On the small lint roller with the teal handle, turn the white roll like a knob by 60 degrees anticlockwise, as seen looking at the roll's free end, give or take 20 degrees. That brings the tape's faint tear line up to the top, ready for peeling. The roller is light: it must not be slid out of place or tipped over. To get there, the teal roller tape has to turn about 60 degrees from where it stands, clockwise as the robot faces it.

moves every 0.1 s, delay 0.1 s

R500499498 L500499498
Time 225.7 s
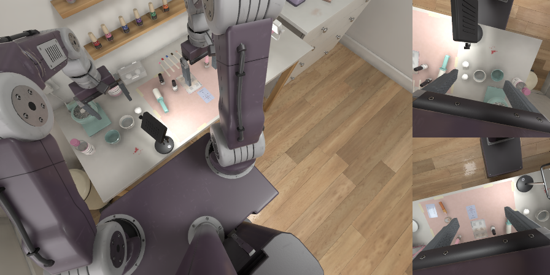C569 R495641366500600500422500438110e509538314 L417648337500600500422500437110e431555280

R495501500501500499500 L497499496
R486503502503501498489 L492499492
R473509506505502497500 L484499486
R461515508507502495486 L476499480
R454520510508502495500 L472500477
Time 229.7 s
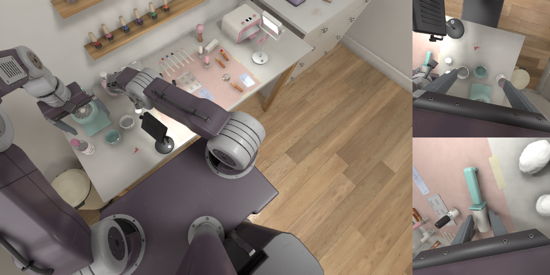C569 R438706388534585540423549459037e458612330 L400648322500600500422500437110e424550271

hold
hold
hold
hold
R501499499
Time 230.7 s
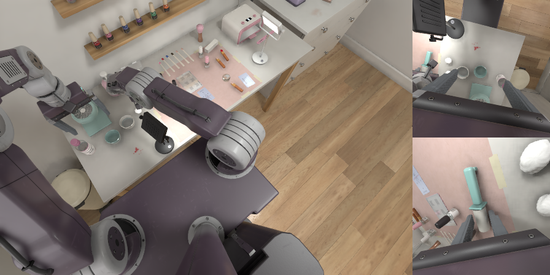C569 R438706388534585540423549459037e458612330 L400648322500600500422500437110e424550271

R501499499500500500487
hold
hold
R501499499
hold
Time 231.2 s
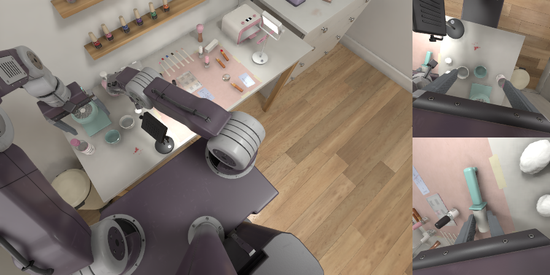C569 R438706388534585540423549459029e458612330 L400648322500600500422500437110e424550271

R501499499500500500493
R501499499499500501504
R501500499498500504500
R501500500496500508500
R501500499493500512500
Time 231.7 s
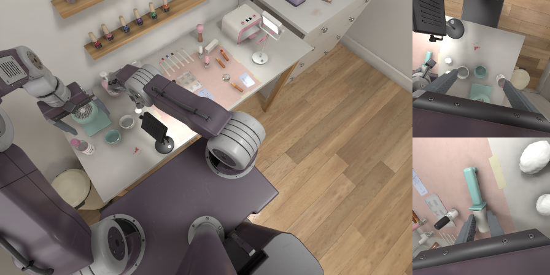C569 R438706388530587538422545458028e458610331 L400648322500600500422500437110e424550272

R501500499491501515500
R501500499491501516500
R501500499491500516500
R501500499491500516500
R501500499492500516500
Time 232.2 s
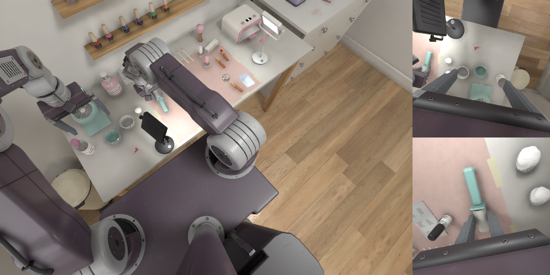C569 R438706388504597523413515453028e465595339 L400648322500600500422500437110e424550272

R501500499492500515500
R501500500491500515500
R501500500491500516500
R501501500491500517500
R501501499491500516500
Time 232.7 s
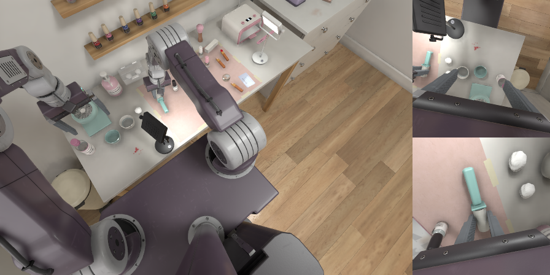C569 R438706388476597508413482454028e476591347 L400648322500600500422500437110e424550271

R500501499492499516500
R500500499492499516500
R499500499493500513500
R499500499495500509500
R499500499498499505500
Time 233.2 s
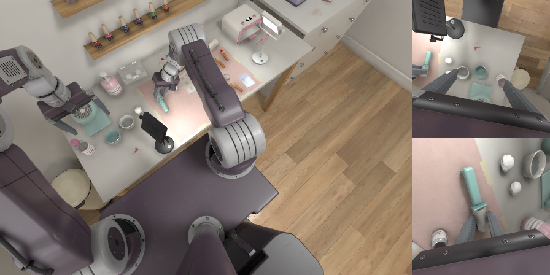C569 R438706388451587495421454459028e487596354 L400648322500600500422500437110e424550271

hold
hold
R499500498500500501510
R499500498500500501506
hold
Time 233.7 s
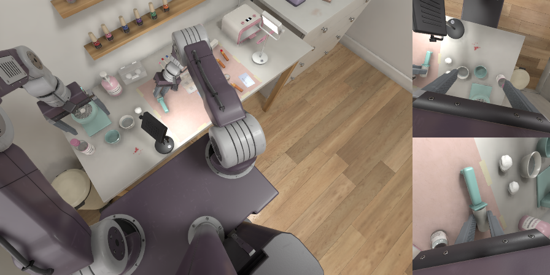C569 R438706388448585494423451460028e489598355 L400648322500600500422500437110e424550271

hold
R499498499
R502495499
R505490499
R508482500
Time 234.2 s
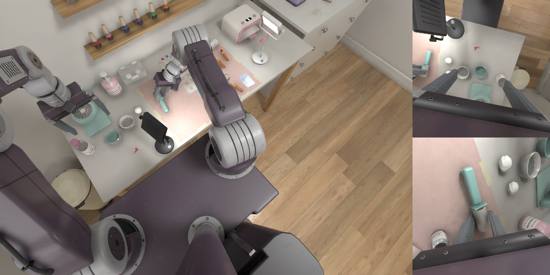C569 R439705388448585494423451459034e489598355 L400648322500600500422500437110e424550271

R511475500500500500508
R512467500
R511462500500499499532
R508459499
R505460499499500500503
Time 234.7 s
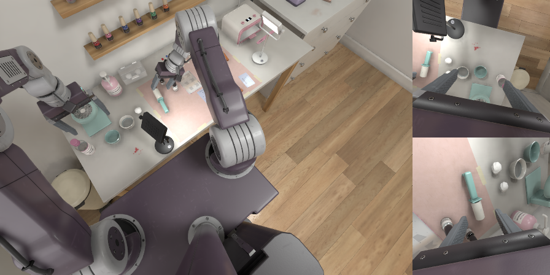C569 R444689389449586494423451459066e493584353 L400648322500600500422500437110e424550271

R503469499
R501481499
R500491499
hold
hold
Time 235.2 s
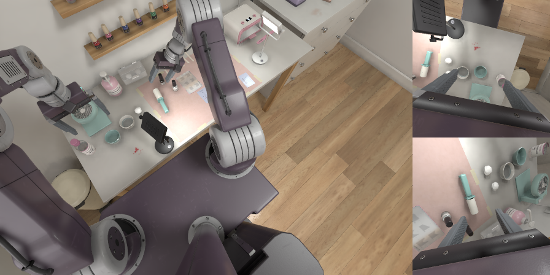C569 R445678389448585494423451460070e495575350 L400648322500600500422500437110e424550271

hold
hold
hold
hold
hold
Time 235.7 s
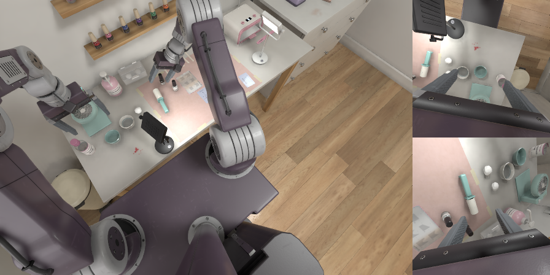C569 R445678389448585494423451460070e495575350 L400648322500600500422500437110e424550271

hold
hold
hold
hold
hold
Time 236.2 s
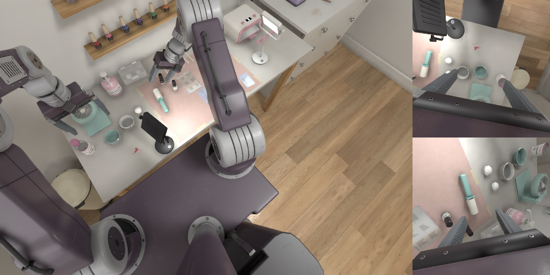C569 R445678389448585494423451459070e495575350 L400648322500600500422500437110e424550271

hold
hold
hold
hold
hold
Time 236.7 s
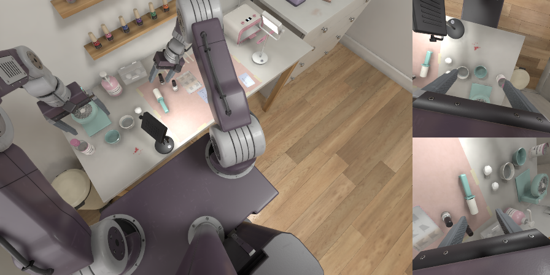C569 R445678389448585494423451459070e495575350 L400648322500600500422500437110e424550271

done
